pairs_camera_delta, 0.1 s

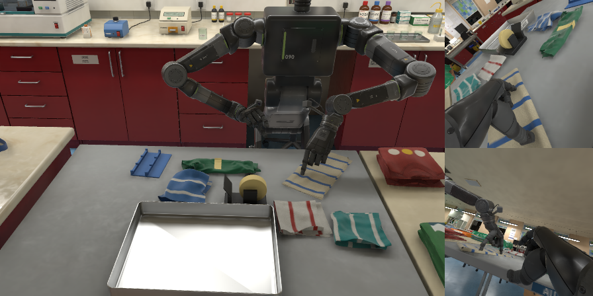R 165 -71 1440, 51 75 -43, -2 -49 -87, 40, tips 15 9 124, 15 84 126, 6 43 74, -10 40 66, -21 39 59. L 301 56 1298, -9 83 56, 55 -42 72, 70, tips 16 9 123, 15 -108 123, 6 -44 75, -10 -41 66, -21 -39 59. Base. Camera 1520, 0 -86 -51

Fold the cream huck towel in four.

R: position x=+0 y=+0 z=+0 grip=+1 thumb thumb_x=+0 thumb_y=+1 thumb_z=+0 index index_x=+0 index_y=+0 index_z=+0 middle middle_x=+0 middle_y=-1 middle_z=-1 ring ring_x=+0 ring_y=+0 ring_z=+1 little little_x=+0 little_y=+0 little_z=+0 | L: position x=-4 y=+0 z=+5 rotation rx=+0.2 ry=-6.2 rz=-2.8 grip=-1 thumb thumb_x=+1 thumb_y=-2 thumb_z=+1 index index_x=+0 index_y=-3 index_z=-2 middle middle_x=+0 middle_y=+0 middle_z=+0 ring ring_x=+0 ring_y=+0 ring_z=+0 little little_x=+0 little_y=+0 little_z=+0 | base forward=+0 left=+0 turn_left=+0.0
